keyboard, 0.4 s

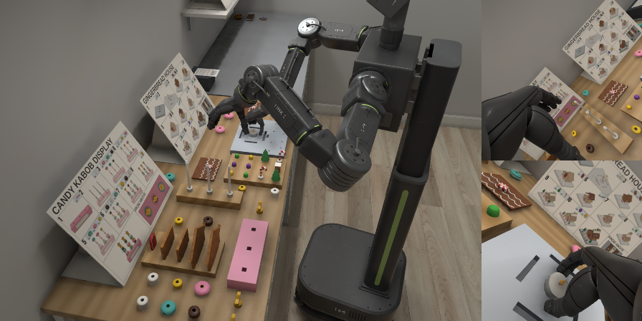R 40 934 1383, -2 100 -2, -98 -2 20, 46, tips 13 10 105, 20 69 106, 6 68 105, -8 34 53, -18 32 48. L -37 638 972, 1 100 1, 92 0 -40, 81, tips 13 10 103, 18 -89 104, 3 -90 105, -11 -90 102, -24 -88 86. Base. Camera 969, -1 62 79, 100 1 0

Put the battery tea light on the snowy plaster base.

R> ring 0 0 1 little 0 0 1 L> a7 f8 w2 i2 q1 l1
